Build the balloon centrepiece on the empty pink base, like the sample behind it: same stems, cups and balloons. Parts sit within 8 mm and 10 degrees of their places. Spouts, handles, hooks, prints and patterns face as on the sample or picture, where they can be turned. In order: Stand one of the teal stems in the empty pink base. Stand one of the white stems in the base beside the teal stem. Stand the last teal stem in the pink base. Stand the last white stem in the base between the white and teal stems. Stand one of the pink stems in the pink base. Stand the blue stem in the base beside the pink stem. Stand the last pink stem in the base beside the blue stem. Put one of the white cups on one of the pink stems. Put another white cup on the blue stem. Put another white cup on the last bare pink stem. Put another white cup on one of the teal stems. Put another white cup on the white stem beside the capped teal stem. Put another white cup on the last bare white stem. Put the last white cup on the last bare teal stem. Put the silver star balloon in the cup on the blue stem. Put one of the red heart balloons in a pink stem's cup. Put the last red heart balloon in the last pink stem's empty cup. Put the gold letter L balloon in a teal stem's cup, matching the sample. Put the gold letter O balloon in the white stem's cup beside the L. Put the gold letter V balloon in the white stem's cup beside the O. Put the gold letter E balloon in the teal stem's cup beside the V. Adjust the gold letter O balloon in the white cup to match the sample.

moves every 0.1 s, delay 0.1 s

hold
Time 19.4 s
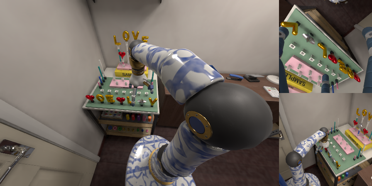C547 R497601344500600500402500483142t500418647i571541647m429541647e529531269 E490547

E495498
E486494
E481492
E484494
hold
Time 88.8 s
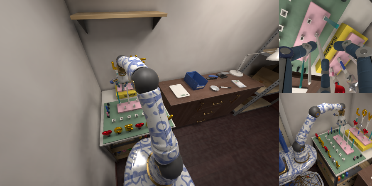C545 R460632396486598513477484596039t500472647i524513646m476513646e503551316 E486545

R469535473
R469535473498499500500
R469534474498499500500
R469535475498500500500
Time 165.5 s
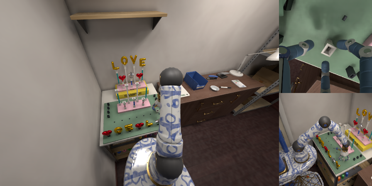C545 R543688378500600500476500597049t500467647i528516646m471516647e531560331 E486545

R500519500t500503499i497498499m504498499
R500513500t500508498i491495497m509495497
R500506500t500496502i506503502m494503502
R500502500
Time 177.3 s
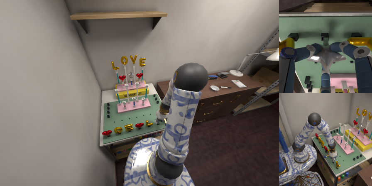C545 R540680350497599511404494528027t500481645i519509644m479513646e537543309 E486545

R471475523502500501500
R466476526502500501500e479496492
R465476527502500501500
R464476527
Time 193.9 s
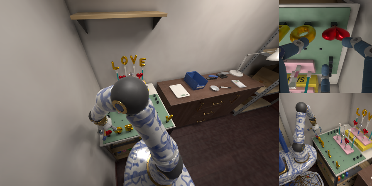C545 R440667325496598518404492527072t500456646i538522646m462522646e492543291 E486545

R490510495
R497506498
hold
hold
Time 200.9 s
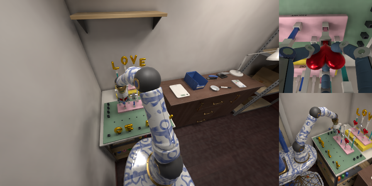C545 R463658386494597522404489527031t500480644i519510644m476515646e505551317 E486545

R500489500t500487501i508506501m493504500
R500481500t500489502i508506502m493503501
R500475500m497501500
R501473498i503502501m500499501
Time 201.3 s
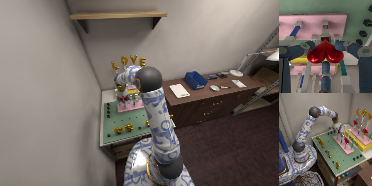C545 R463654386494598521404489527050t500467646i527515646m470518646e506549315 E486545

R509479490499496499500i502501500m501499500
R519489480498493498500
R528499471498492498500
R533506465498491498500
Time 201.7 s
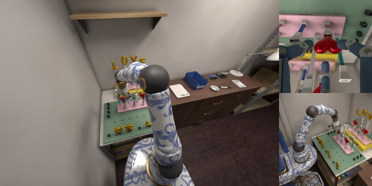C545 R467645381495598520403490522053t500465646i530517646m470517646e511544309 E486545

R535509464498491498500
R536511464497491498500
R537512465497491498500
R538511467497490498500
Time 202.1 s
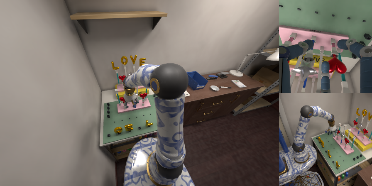C545 R482649366494598517401493509053t500465646i530517646m470517646e518538298 E486545

R540512468497490497500
R541513470497490497500
R541513473497489497500
R540515476497488497500
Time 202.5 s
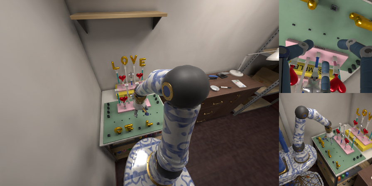C545 R499654352495599513400496494053t500465646i530517646m470517646e524535289 E486545

R532520483497489497500
R521523489498491497500
R511520495498494498500
R504514498499497499500
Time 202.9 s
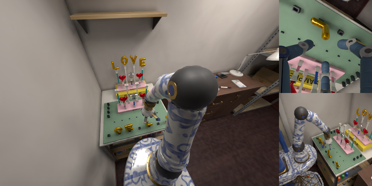C545 R513662344497600509402499478053t500465646i530517646m470517646e527535290 E486545

R501508500
hold
hold
hold
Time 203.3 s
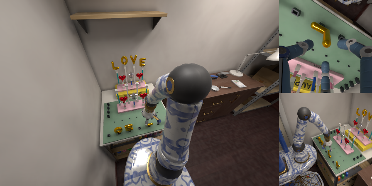C545 R514666343498600508403500476053t500465646i530517646m470517646e527536294 E486545

R499508500t500505500i496498500m504498500
R498517501
R498525501t500505500i496498500m504498500
R499530500t500505500i496498500m504498500
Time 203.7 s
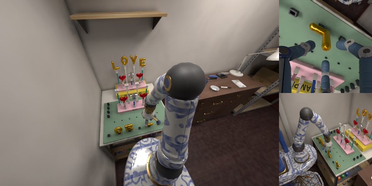C545 R514670344498600508403500476047t500469646i528516646m472516646e527537298 E486545

R500529500t500505500i496498500m504498500
R501524500t500505500i496498500m504498500
R501517500t500505500i496498500m504498500
R500512500t500505500i496498500m504498500
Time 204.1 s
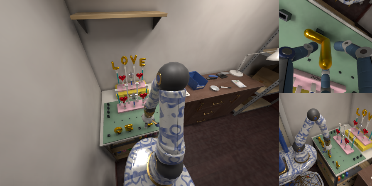C545 R514683343497600508403500476035t500476646i523513646m477513646e524543310 E486545

R500506500t500505500i496498500m504498500
R500502500t500505500i496498500m504497500
Rt500505500i496498500m504497500
Rt500499500i496497500m504497500
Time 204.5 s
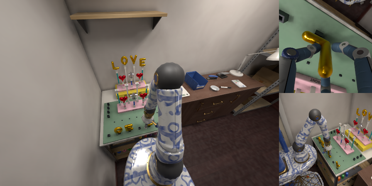C545 R514685344498600508403500476025t500482647i518511646m482511646e522545314 E486545

Rt500499500i496497500m504498500
Ri500499500m504498500
Ri501500500m504498500
Rm504497500
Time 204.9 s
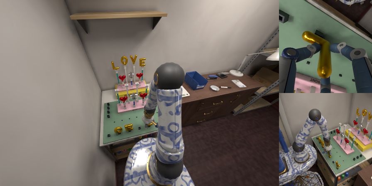C545 R514685344498600508403500476020t500481647i516509647m486508647e522545314 E486545

Rt500504498i494497498m504498498
Rt500509496i488493494m508495494
Rt500512495i484491492m512493492
hold
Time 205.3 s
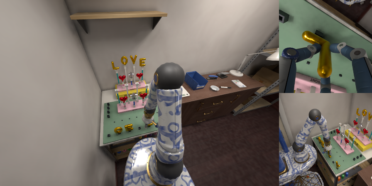C545 R514685344498600508403500476017t500482646i515509646m488507646e522545314 E486545

Ri487492493
hold
R499498500
R499491500
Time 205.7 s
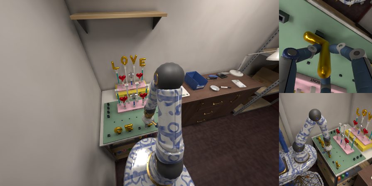C545 R514686344498600508403500476015t500483646i514508646m489507645e522545314 E486545

R499483500
R494475502t500512495i487491493m511492493
R488470506t500511495i489492493m510492494
R478469512t500512494i487490492m511491493
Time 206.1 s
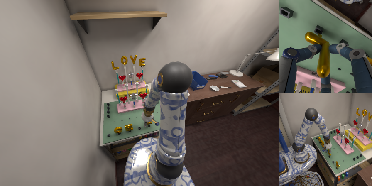C545 R512679344498600509403500476014t500483646i513508646m490507645e524541307 E486545

R469469517t500514493i485489490m513490491
R464468521m514490491
R463469523500500501500
R464470524
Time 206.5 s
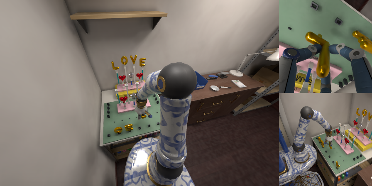C545 R499663352498600509403500476013t500483646i512508645m490507645e522538299 E486545

R464470524
R464471525500500501500
R465471526t500515493i486488491m512490492e488505509
R466472527e487507511
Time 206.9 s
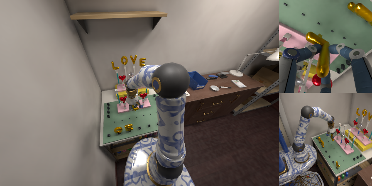C545 R483650363497600508403499476013t500483646i512508645m490507645e519539301 E486545

R465472528500500501500e487509514
R466473529
R466474529
R466474530
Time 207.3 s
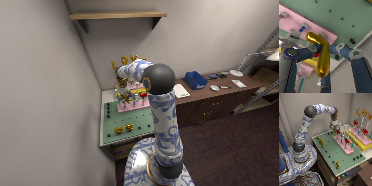C545 R468638375497600508403499476013t500483646i512508645m490507645e513543307 E486545

R467474531501499501500
R468474532t500515492m511489492
R468476531
R471480528
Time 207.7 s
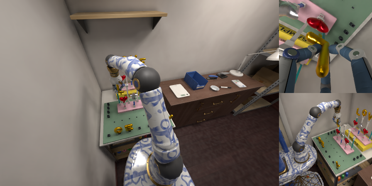C545 R453626389496600508403498475013t500483646i512508645m490506645e505551317 E486545

R476486524501500501500
R484494517i487487491
R491502510500500501500
R496503505t500513494i490489493m508491494
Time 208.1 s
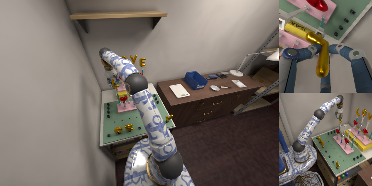C545 R444622397495600508403498475013t500483646i512507645m490506645e495564326 E486545

R499501502t500511495i493491495m505493496
hold
Rt500512494
hold
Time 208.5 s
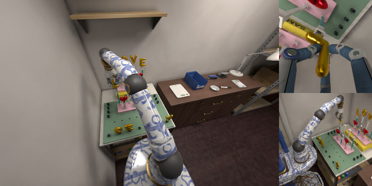C545 R443622398495600508403497475014t500482646i513507645m489506645e494566327 E486545

R499501502499500498500
R498502503498500496500
R497504504498501494500
R498505503498501494500
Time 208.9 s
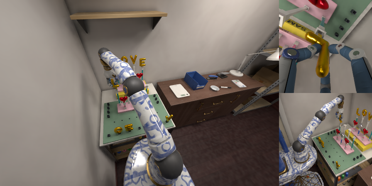C545 R443623399499600506403500475014t500482646i513507645m489506645e492570329 E486545

R499507501498500496500t500514493i491490494m506492496
R500508500t500513494i492491495m505493497
R500508499501500500500
R500507498503501501500m506493496
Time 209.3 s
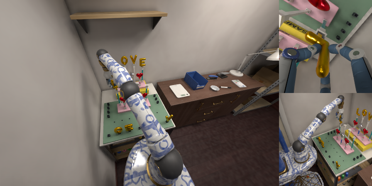C545 R442626399504600504403505476014t500482646i513507645m489506645e487579332 E486545

R501508498503500501500t500514493i491490494m507492495
R501510499502500500500t500515492i490488492m509491494
R500512500i488487491m511489492
R500512500t500515492i487487490
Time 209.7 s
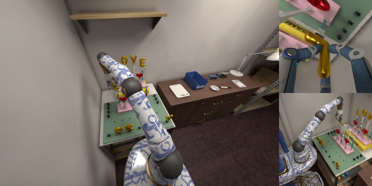C545 R442630399503600508403505476014t500483646i513507646m489507645e489572330 E486545

R500508500
Ri487487491
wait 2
R500502501t500508497i494493496m505494497
R500501501t500500501i499500500m501500500
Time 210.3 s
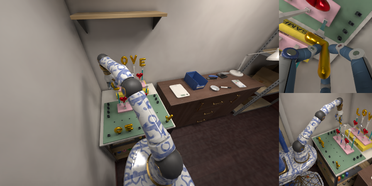C545 R442631399503600508403505476013t500483645i513507645m489506645e490571329 E486545

R500500501t500499500i501500500m499500500
R500500500t500498500i501500500m498501500
R500498500t500498499i501500499
R500494500501500501500t500497500i502501500m498501500
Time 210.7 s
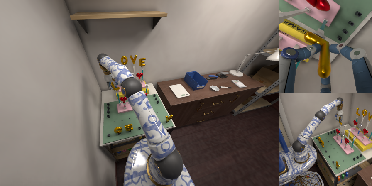C545 R442631399503600508403505476017t500481646i515508646m488508646e490572329 E486545

R500486500503500501500t500490500i509505500m490505500
R501477499504500501500t500485501i515509500m484508501
R500471499505500501500t500489501i512507501m486508501
R500469499505500501500
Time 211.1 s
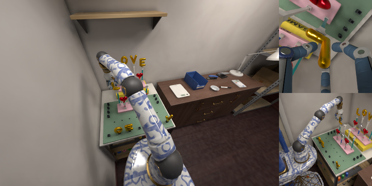C545 R443625399502599511403505477036t500471646i522513646m480512646e491568327 E486545

R501470498504503502500
R501473494502506502500
R503485481500511502500
R504499467499515502500m499500500
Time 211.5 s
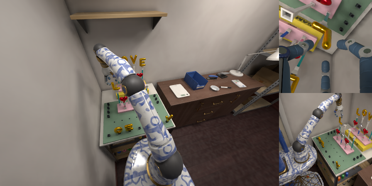C545 R443613398500599517402504481051t500466647i529517647m471517647e492564324 E486545

R506513457498516502500
R507523454498515502500
R507528453498514502500
R507530453498514502500
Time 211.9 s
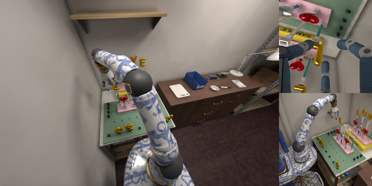C545 R445617381501599515400500504052t500466647i529517647m470517647e498549311 E486545

R507531453497514502500
R506531454497515502500
R506532455498516502500
R506533456498516501500
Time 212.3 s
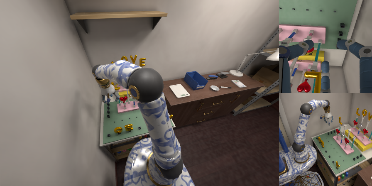C545 R447631361500599513403497526052t500466647i529517647m470517647e503542299 E486545

R505534457497516502500
R504535459497517503500
R504536460497517502500
R503537462497517502500
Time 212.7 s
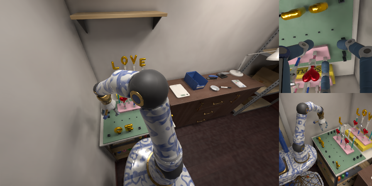C545 R450646342500599510413495549052t500466647i529517647m470517647e504539292 E486545

R502537471498515502500
R501534481498513502500
R501526490499509502500
R500517496499505501500
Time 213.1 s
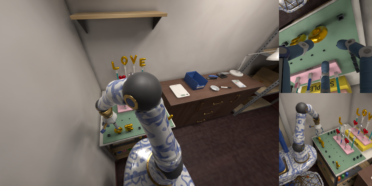C545 R451661329499600507427494568052t500466647i529517647m470517647e499541292 E486545

R501509499
R500503501500501500500
hold
R500499500
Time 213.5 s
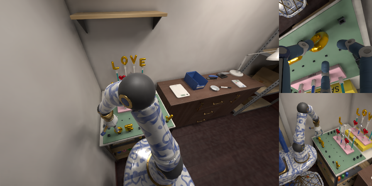C545 R451666328499600507430494571052t500466647i529517647m470517647e497542294 E486545

R500500500t500503500i497498500m503499500
R500507500t500505500i495497500m504498500
R499514500t500505500m504498500
R499522500500501500500t500505500i495497500m504497500
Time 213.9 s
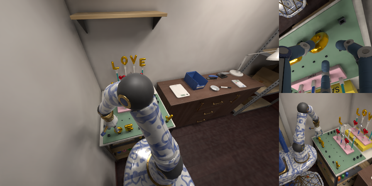C545 R451668328499600507430494571045t500469647i526515647m473516647e496543294 E486545

R500526500t500505500i495497500m504497500
R500525500t500505500i495497500m504498500
R500520500t500505500i495497500m504498500
R500514500t500505500i495497500m504498500
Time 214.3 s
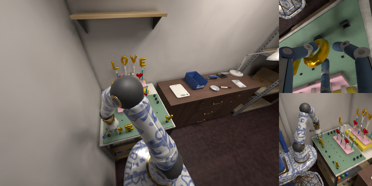C545 R451678328499600507431495572035t500475647i521512647m477513647e489547298 E486545

R500510500t500505500i495497500m504498500
R500505500t500505500i495497500m504498500
Rt500505500i495497500m504497500
Rt500505500i495497500m504497500
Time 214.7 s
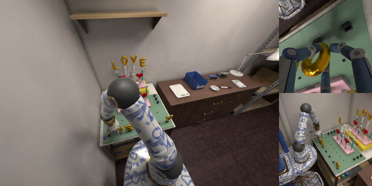C545 R451683328499600507431494572022t500482647i515509647m482510647e486550300 E486545

Rt500499500i499500499m505497500
Rt500504498i494496497m505498498
Rt500511495i486491492m512493493
Rt500514493i482490490m515492491
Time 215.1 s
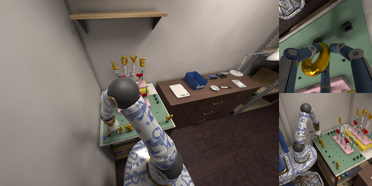C545 R451683328499600507431494572018t500482647i514508647m484509647e487550300 E486545

hold
Ri484491491
hold
hold
R500492500
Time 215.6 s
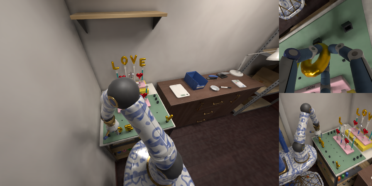C545 R451683328499600507431494572015t500484646i512507647m485508646e487550300 E486545

R500482500
R501473501
R502467503
R504460509t500512494i484491490m515492491
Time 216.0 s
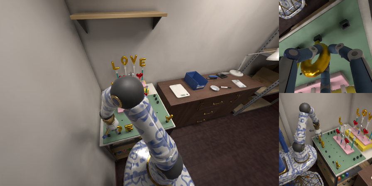C545 R451676328499600507431494572015t500484646i512507647m485508646e491546298 E486545

R506455516t500514493i482490488m517491490
R509456525t500516493i480489487m518489489
R510461532t500516492i480488487m519489488
R511464537
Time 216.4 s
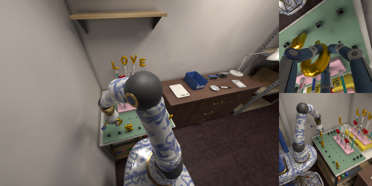C545 R453657335498600507431494572014t500485646i512506646m486508646e502540293 E486545

R511465538
R510467539
R509468540
R508469541500500500500
